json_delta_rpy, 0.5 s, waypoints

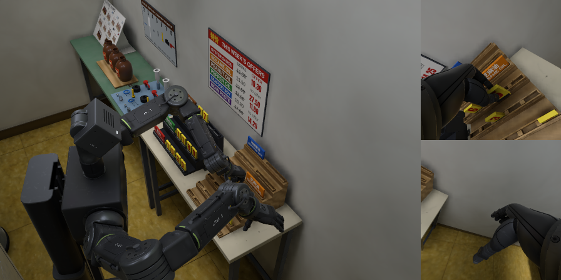R 528 -228 405, 0 0 -100, 100 0 0, 81, tips 13 -10 103, 18 89 104, 3 90 105, -11 90 102, -24 88 86. L 553 130 176, 1 0 -100, -94 -35 -1, 0, tips 12 -28 105, 14 -46 105, 6 -37 59, -8 -33 53, -18 -33 48. Base. Camera 251 -849 1344, 14 73 -67, 98 -19 0

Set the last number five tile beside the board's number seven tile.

{"right": {"position": {"x": 0.0, "y": 0.8, "z": 0.2}, "rotation": {"roll": -0.1, "pitch": 0.0, "yaw": 0.0}}, "left": {"position": {"x": -11.2, "y": 142.3, "z": 34.3}, "rotation": {"roll": 0.1, "pitch": -0.1, "yaw": 0.2}, "thumb": {"thumb_x": 0.2, "thumb_y": -3.5, "thumb_z": -0.9}, "index": {"index_x": 0.1, "index_y": 3.7, "index_z": -1.3}, "middle": {"middle_x": 0.0, "middle_y": 0.0, "middle_z": -0.6}, "ring": {"ring_x": 0.0, "ring_y": -0.6, "ring_z": -0.6}, "little": {"little_x": 0.0, "little_y": -1.0, "little_z": -1.0}}, "base": {"forward": -0.1, "left": 0.1, "turn_left": 0.0}}
